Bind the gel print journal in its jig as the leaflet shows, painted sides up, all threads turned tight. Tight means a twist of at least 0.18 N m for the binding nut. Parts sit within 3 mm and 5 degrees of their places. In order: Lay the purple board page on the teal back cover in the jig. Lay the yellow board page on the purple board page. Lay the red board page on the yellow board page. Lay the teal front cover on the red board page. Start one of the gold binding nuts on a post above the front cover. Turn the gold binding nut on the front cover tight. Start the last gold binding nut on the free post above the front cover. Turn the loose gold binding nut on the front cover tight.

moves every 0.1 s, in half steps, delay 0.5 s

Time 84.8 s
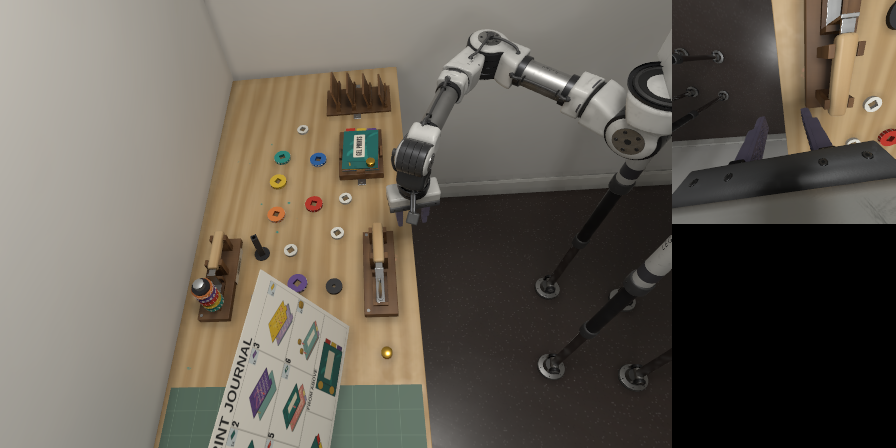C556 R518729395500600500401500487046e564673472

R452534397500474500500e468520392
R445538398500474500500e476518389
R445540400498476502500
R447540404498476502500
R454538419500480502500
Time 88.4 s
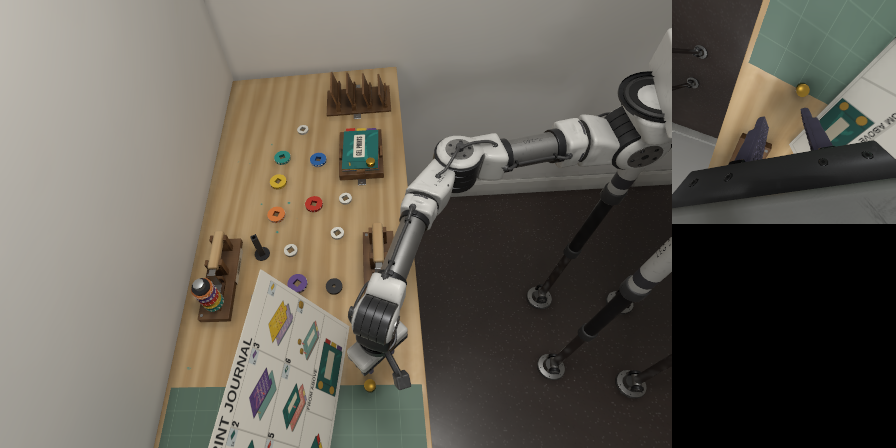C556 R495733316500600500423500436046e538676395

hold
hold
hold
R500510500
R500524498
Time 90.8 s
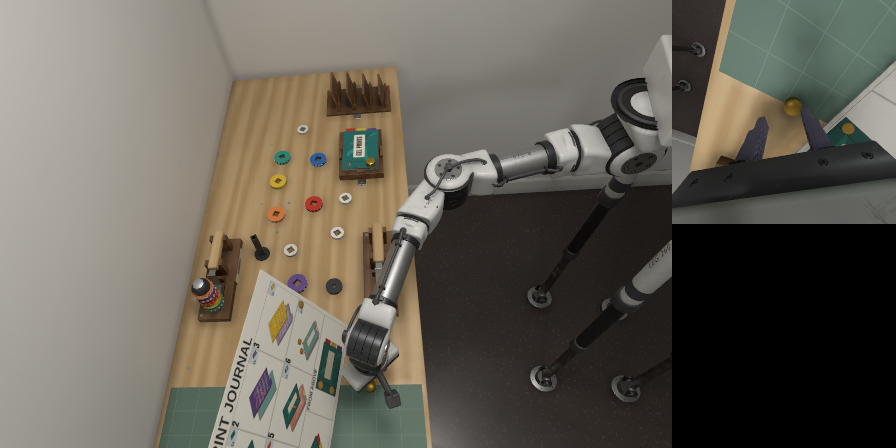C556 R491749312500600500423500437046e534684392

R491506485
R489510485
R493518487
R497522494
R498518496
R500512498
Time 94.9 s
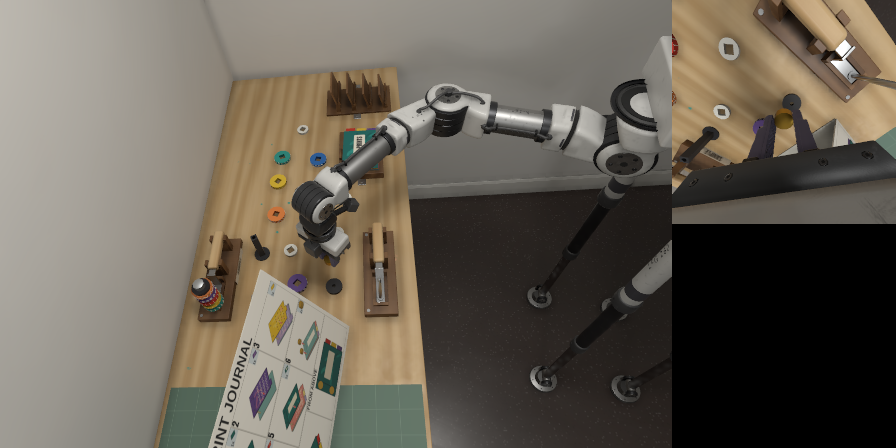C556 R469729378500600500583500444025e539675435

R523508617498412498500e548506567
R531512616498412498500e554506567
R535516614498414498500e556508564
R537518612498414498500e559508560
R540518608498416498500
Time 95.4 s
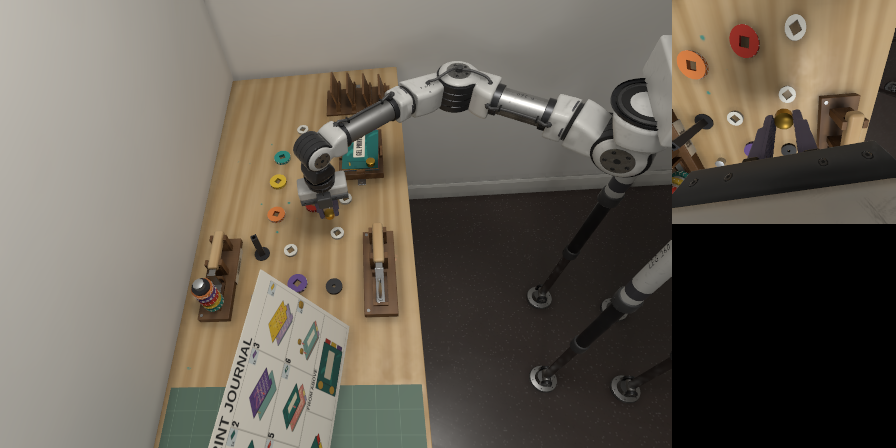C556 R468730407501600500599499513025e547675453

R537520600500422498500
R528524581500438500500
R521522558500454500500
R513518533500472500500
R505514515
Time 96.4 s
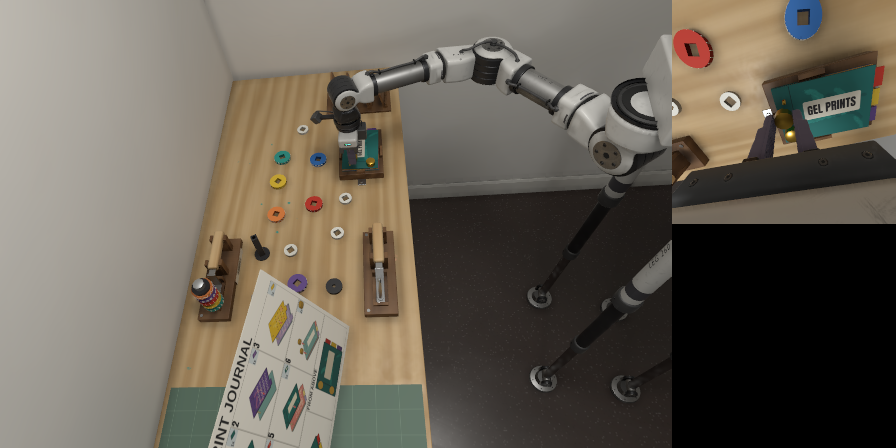C556 R483739461500600500505500600025e571681479

R496502500
R494502499
R492504499
R492504499
R492504499
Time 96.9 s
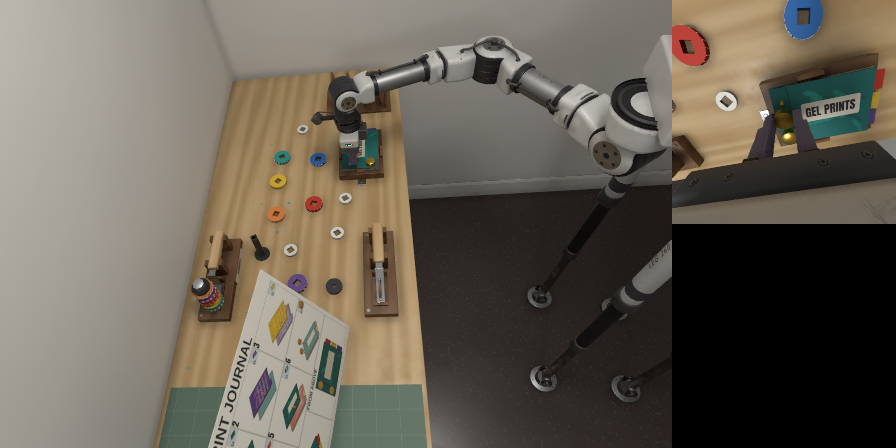C556 R483740461500600500504500600025e572681479

R492504501500498500500
R492504501
R492506499
R496508500
R498508500
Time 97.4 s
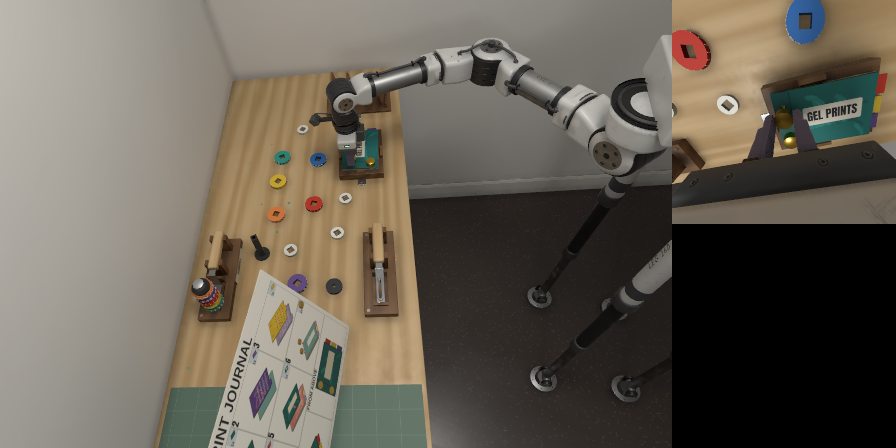C556 R481741461500600500504500600025e570681478

R500508500
R500510500
R500510500
R500508498
hold
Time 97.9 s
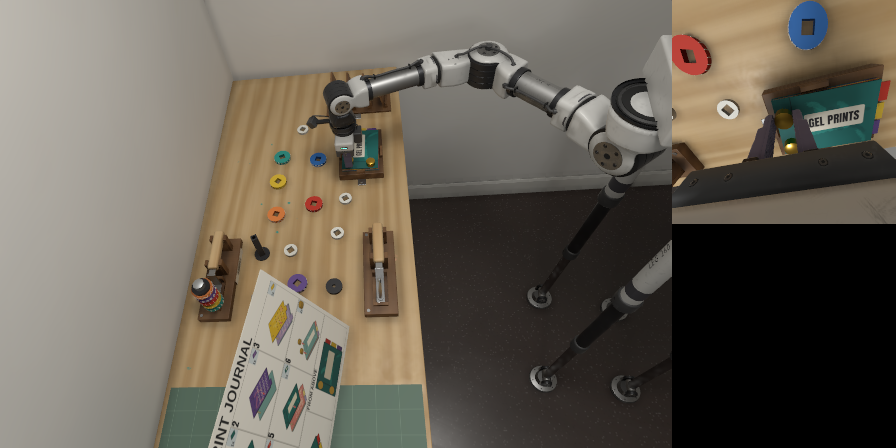C556 R480742461500600500503500600025e569682477

hold
R498504500500550500500
R500504500502598502500e498502500
R500504500504618502500
R500504500504620500500e502498500
R500504500502620500500
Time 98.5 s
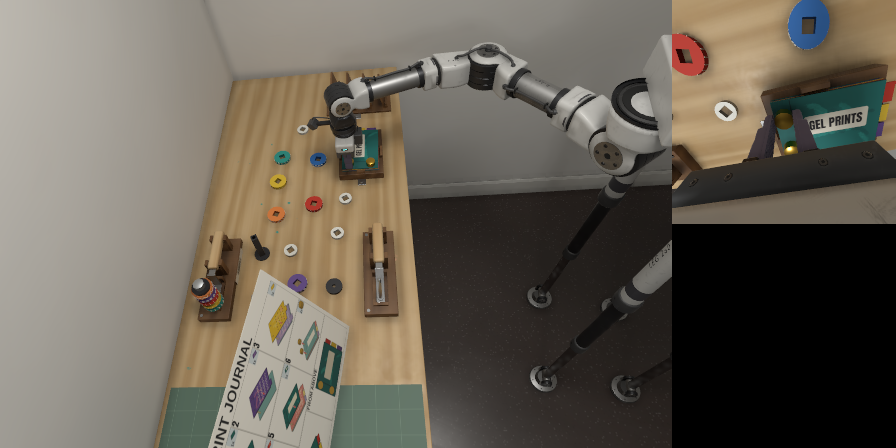C556 R480744461500600500503500600025e569683477

R500504500502620500500e496502498
R500504500502620500500
R500504500502618500500e496502498
R500504500502618500500
R500502500502620500500e500502500
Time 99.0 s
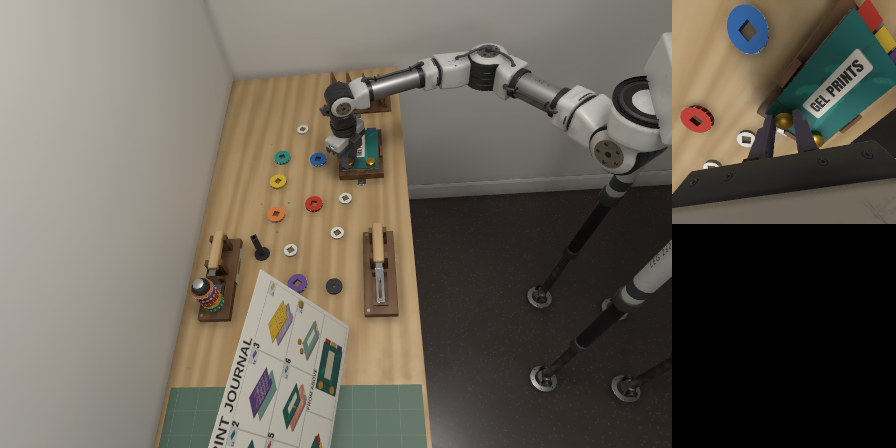C556 R480744461500600500573500568025e569684477

R500504498502620502500
R500504498504620502500e500504500
R500502498502618500500
R502502498502618500500e500502500
R500502498502620502500
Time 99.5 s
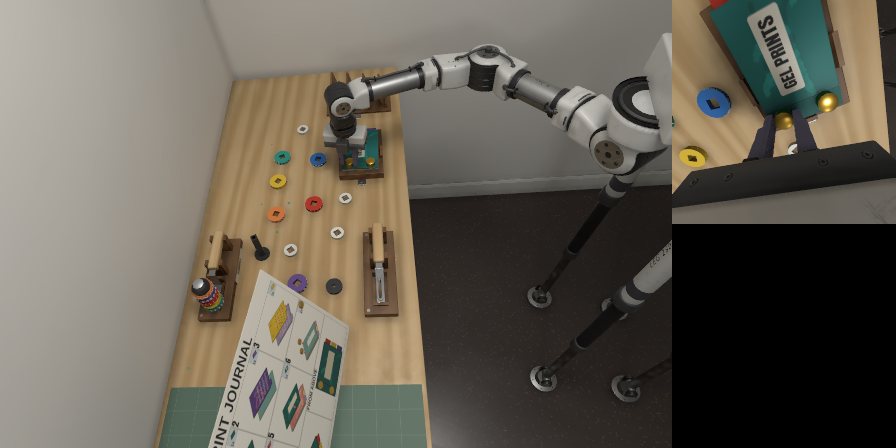C556 R480744461500600500594500466025e569685477

R500502498502620502500e498506500
R500504498502618502500
R500504498502618500500e502500500
R500504498502620500500
R500504498502620500500
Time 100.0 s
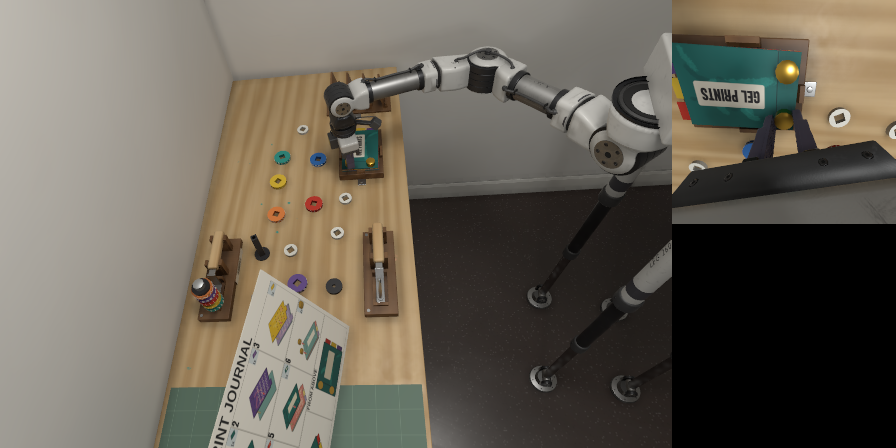C556 R480744461500600500513500401025e569686477

R500502498502618500500e498506498
R500502498502618500500
R500502498502620500500e498504498
R498502498502620500500
R498502498502618500500e500504498
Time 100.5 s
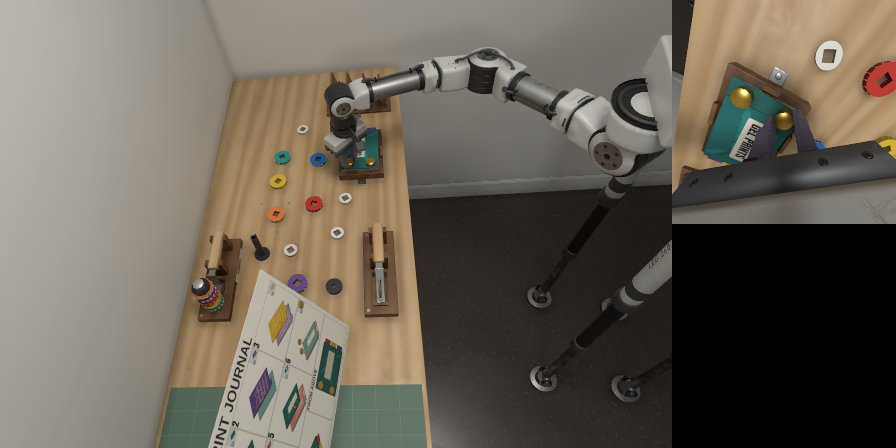C556 R480744461500600500417500444025e569687477

R498502498502610502500
R498502498502570502500
R498502498500526502500
hold
hold
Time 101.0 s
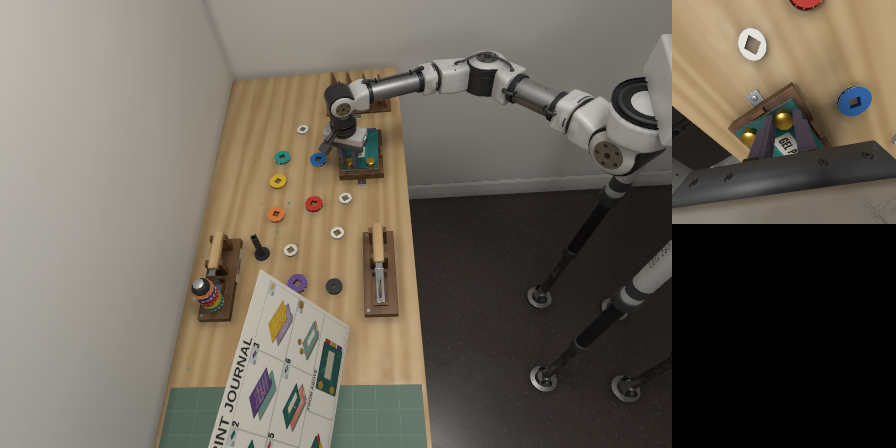C556 R480744461500600500412500548025e569689476

R500500500500500500500
hold
hold
hold
R500500500500500500500
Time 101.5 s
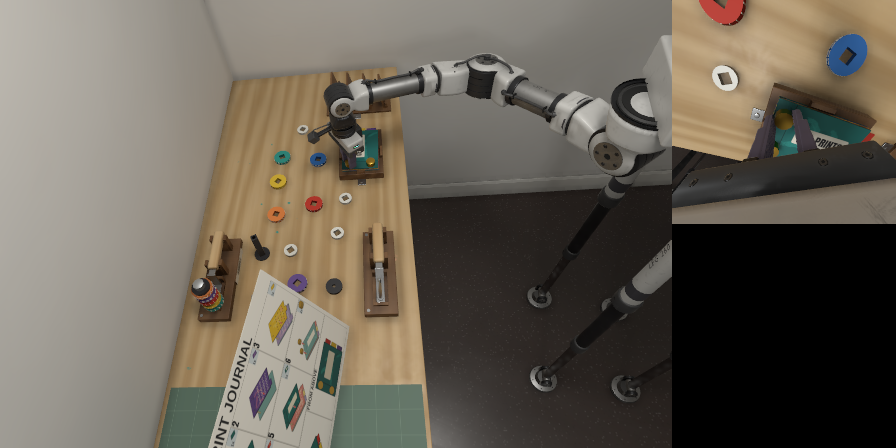C556 R480744461501600500449500586025e569690476

hold
hold
hold
R500500500500500500510
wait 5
R500500500500488500500
R500502500500444500500
R500504500498402500500e502494502
R500504500498382498500
R500502500498378498500
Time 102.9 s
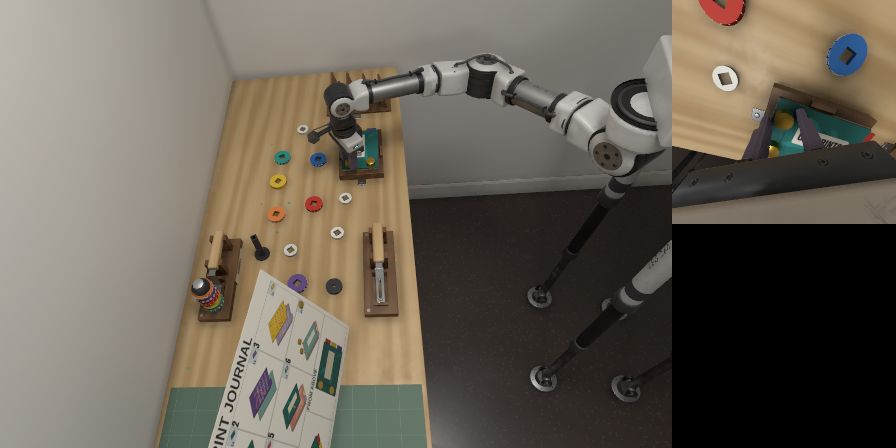C556 R480744461501600500449501586035e569690476

R500502498498378498500e500494500
R500502502498378500500
R500500502498378500500e500492502
R502502500498380498500
R500500498498380498500e498492500
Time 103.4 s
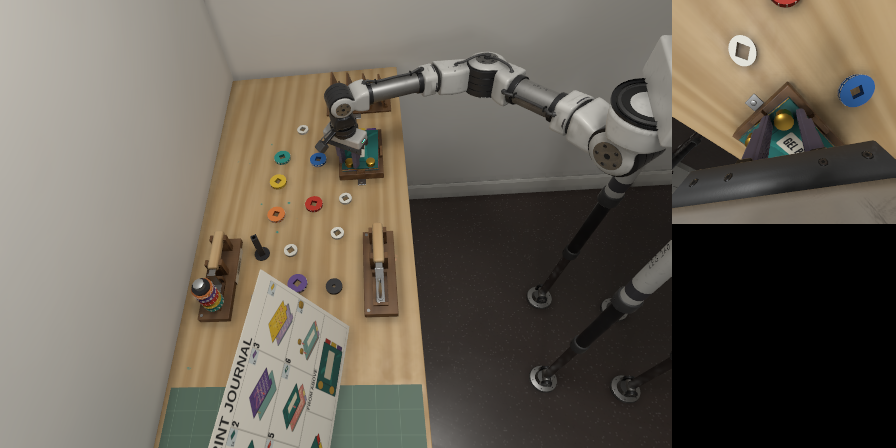C556 R480745461500600500415500552035e569689477

R500500500498378498500
R500500500498378498500e498492500
R500500500498378498500
R500500500498378498500e498494500
R500500500498378498500
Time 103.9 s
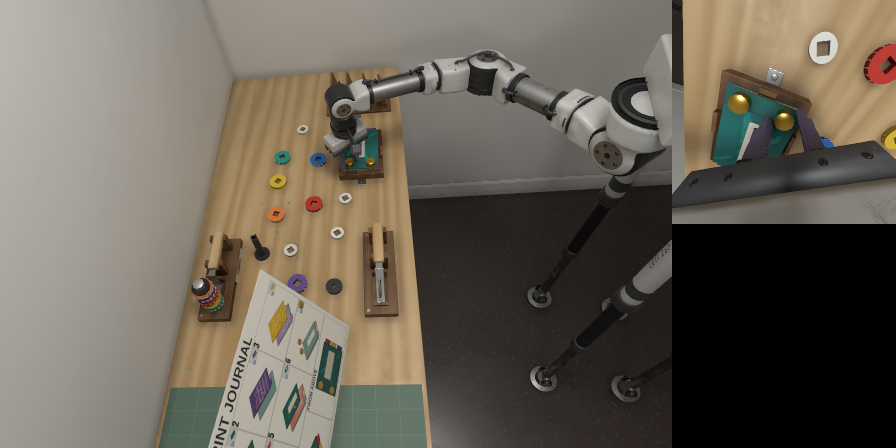C556 R480745461500600500416500445035e569688477

R500500500498378498500e500494500
R500500500498378498500
R500500500498378500500e502492502
R500500500498380500500
R500500500498380498500
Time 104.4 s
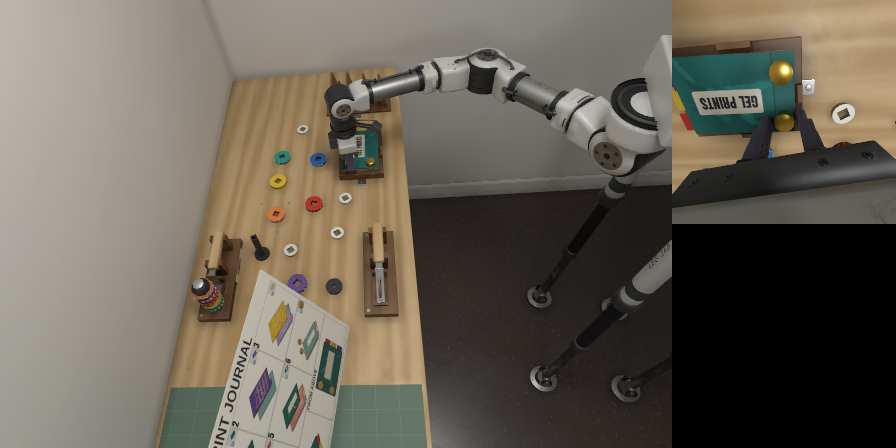C556 R480745461500600500524500403035e569686477

R500500500498378498500e500496500
R500500500498378498500
R500498500498378498500e502496500
R500500500498378498500
R500500500498390500476e504496502
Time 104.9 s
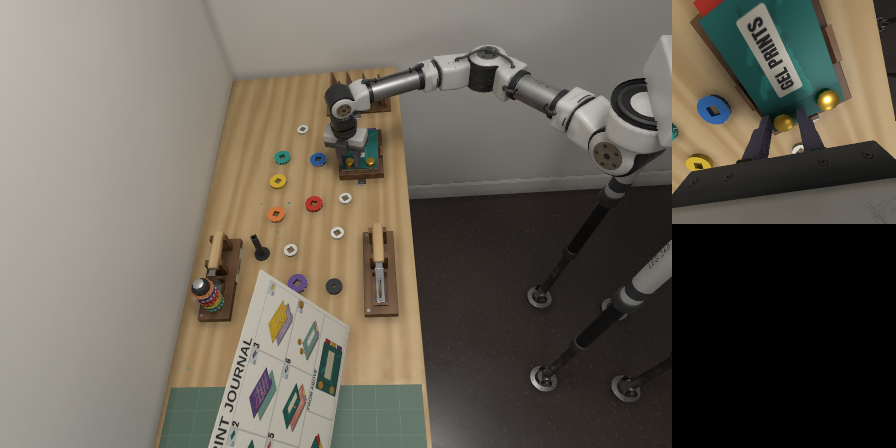C556 R480745461500600500598500479035e569685477

R500502500498434500500
R500500500500476500500
R500500500
hold
hold
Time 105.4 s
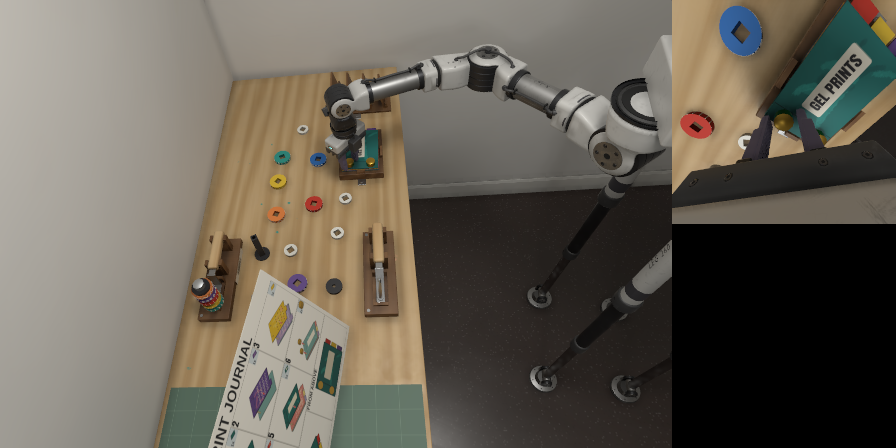C556 R480745461501600500561500579035e569685477

R500500500500512500500
R500500500502554500500
R500500500502598500500e502496500
R500500500502618502500
R500500500502622502500
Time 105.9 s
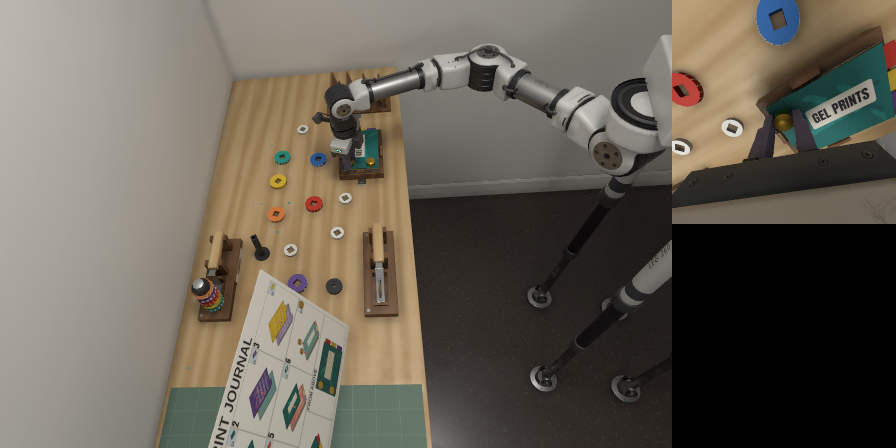C556 R480745461500600500535500594025e569684477

R500500500502622500500e498502498
R500500500502622500500
R500500500504622500500e502496500
R502500500504622500500
R500500500502622500500
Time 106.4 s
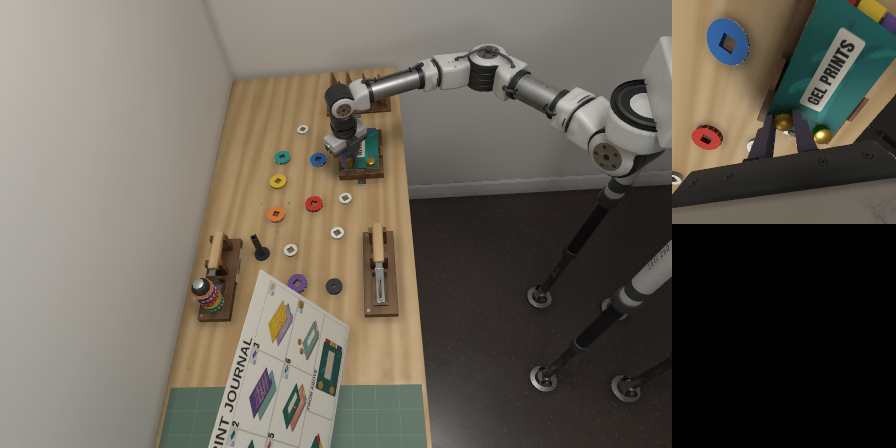C556 R480745461500600499588500548025e569685477

R500500500502622502500e500502500
R500500500502622502500
R502500500504622502500
R502502500502622500500e500504500
R500500502502614502500
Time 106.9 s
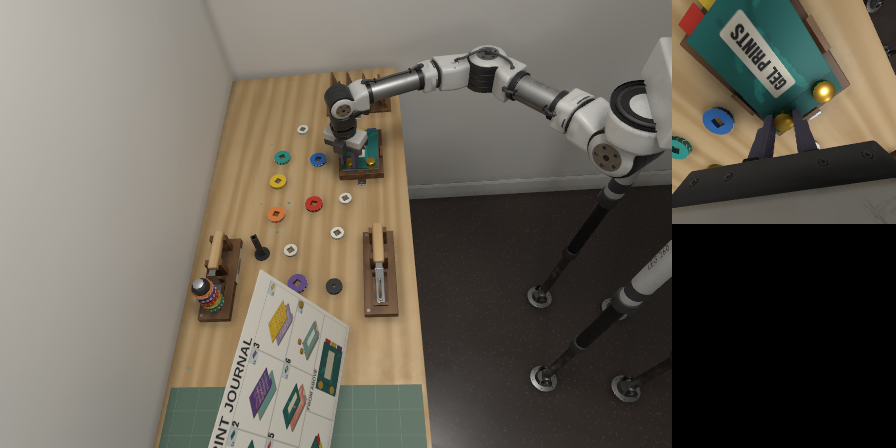C556 R480745461500600500581500442025e569685477

R500500502502586500500
R500500500502556500500
R500500500502542500500e500496500
R500500500502540500500
R500500500502540500500
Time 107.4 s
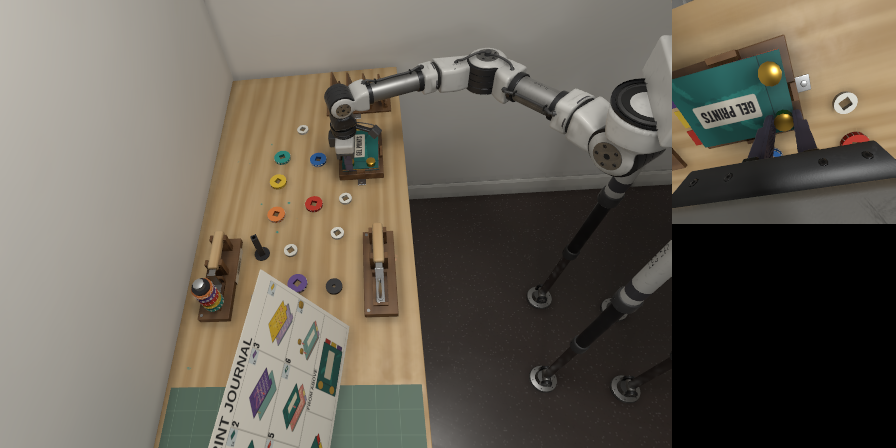C556 R480745461500600499483499401025e569687477

R500500500502548500500
R500500500502576500500e502500500
R500500500502606500500
R500500500502620500500e496504498
R500500500502622500500
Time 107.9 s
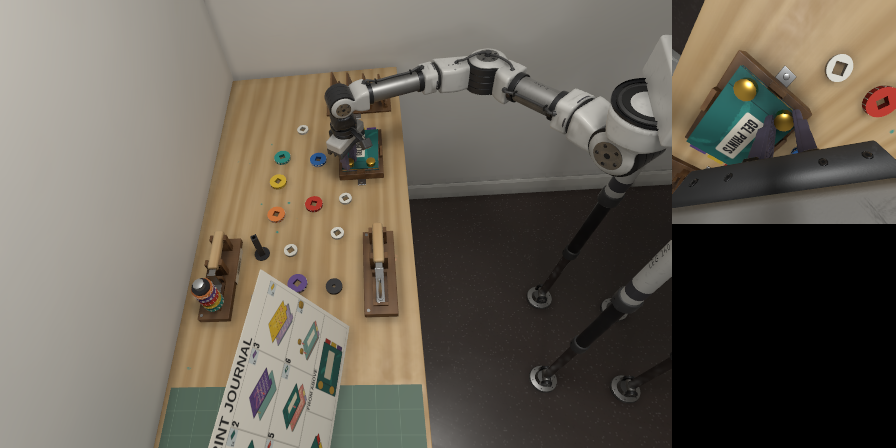C556 R480745461500600499437500422025e569687477

R500500500504622500500e498504498
R500500500504622500500
R500500500502622502500e500504500
R500500500502610502500
R500500500500566500500
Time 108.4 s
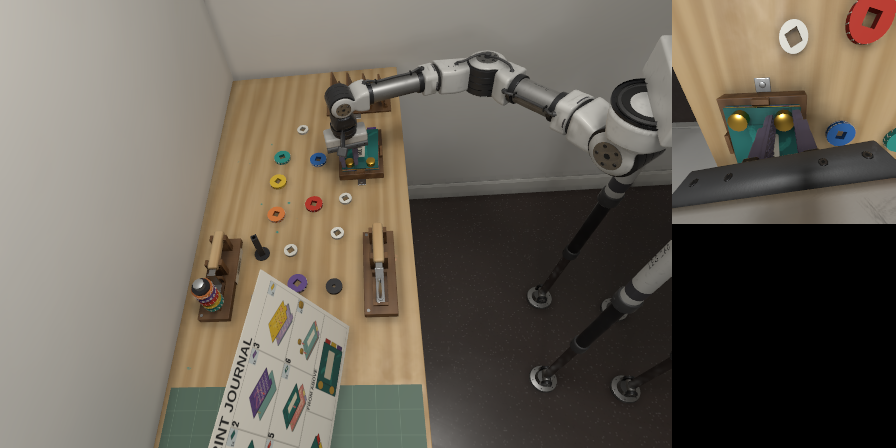C556 R480745461500600499401500484025e569689477

R500500498500524500500
hold
hold
R500500500500500500510
hold
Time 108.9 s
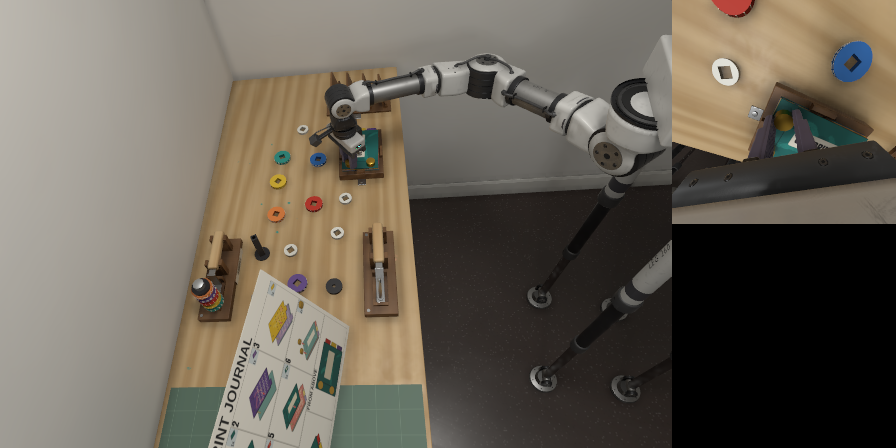C556 R480745461500600500446500584025e569690477

hold
hold
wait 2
R500500500500488500500
R500500500500444500500e500492502
R500500500498402500500
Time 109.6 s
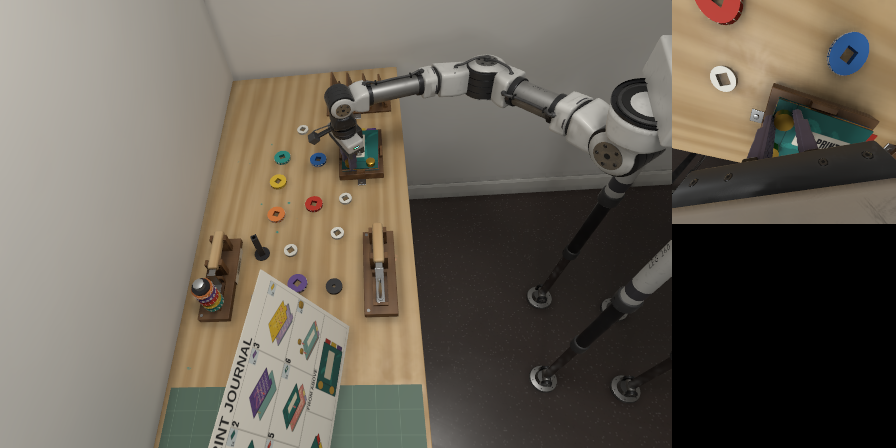C556 R480745461500600500450501586033e569691476

R500498500498382498500e498490500
R500500500498378498500
R500500500498378498500e498490500
R500500500498378500500
R500498500498378500500e500492502
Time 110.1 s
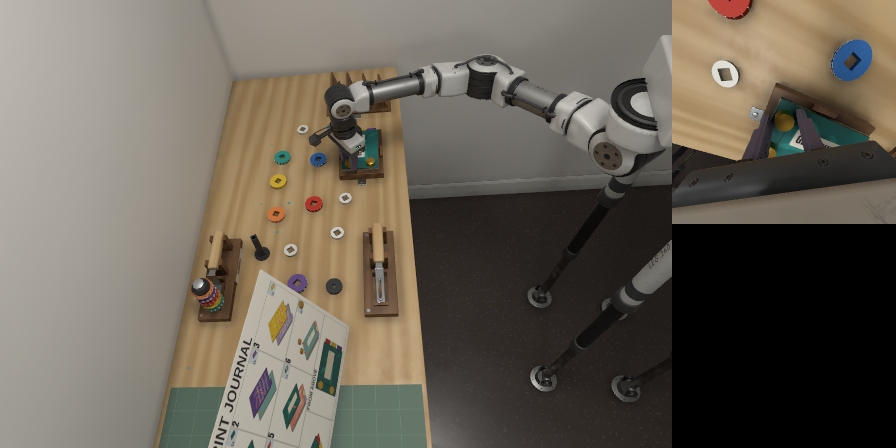C556 R480745461500600500435500576035e569690477

R500500500498378498500
R500500500498378498500e498492500
R500502500498378498500
R500500502498380498500e500492500
R500500500498380498500
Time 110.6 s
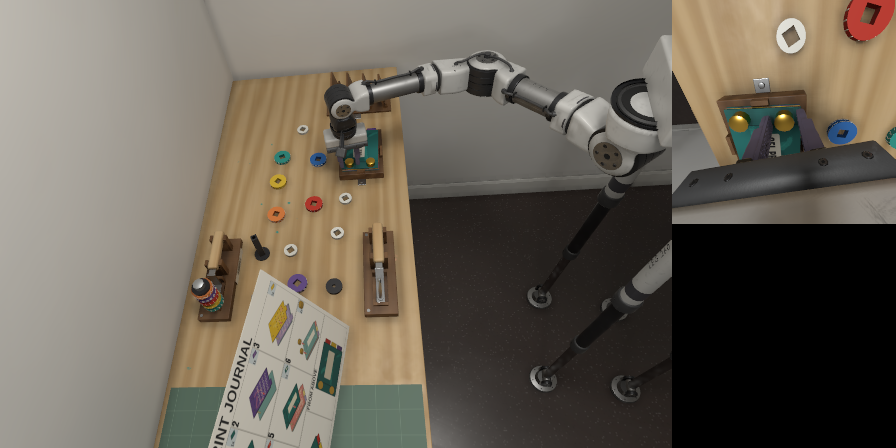C556 R480745461500600500401500488035e569688477

R500500500498378500500e502492502
R500502500498378498500
R500498500498378498500
R500500498498378498500e500494500
R500500500498378498500
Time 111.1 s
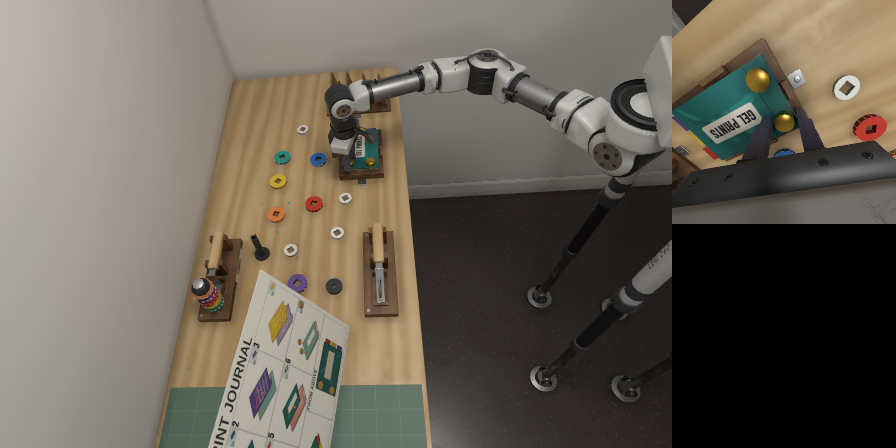C556 R480745461500600500468500405035e569687477

R500500502498378498500e500492500
R500500500498378500500
R500500500498378500500
R500500500498378498500e502496500
R500500500498378498500
